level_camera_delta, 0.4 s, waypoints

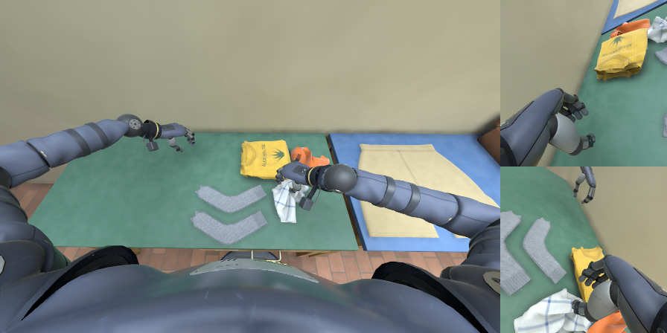R 132 555 264, -3 100 4, -70 -5 72, 34, tips 15 22 124, 21 71 126, 4 71 126, -13 72 122, -28 75 110. L -276 564 455, 7 100 6, -77 9 -63, 34, tips 14 -22 124, 21 -71 125, 4 -72 125, -12 -72 122, -28 -74 109. Base. Head 3 58. Camera 1527, 0 85 53, 100 0 0

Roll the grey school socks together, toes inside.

R457551518501448502499t500500500i500500500l500500500 L526552421499546501499t500500500i500501500m500501500r500501500l500500500 B500500500 E499500
